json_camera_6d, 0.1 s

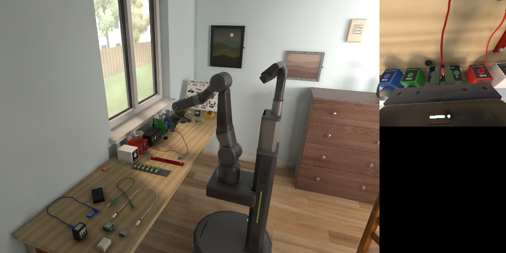R -124 23 1811, -37 77 52, -36 40 -84, 10. Base. Camera 870, 1 -92 -40
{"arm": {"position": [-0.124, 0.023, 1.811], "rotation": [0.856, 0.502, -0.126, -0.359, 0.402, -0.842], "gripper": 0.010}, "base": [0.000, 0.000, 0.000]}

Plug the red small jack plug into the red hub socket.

{"arm": {"position": [-0.138, 0.043, 1.843], "rotation": [0.847, 0.518, -0.119, -0.353, 0.380, -0.855], "gripper": 0.000}, "base": [0.000, 0.000, 0.000]}
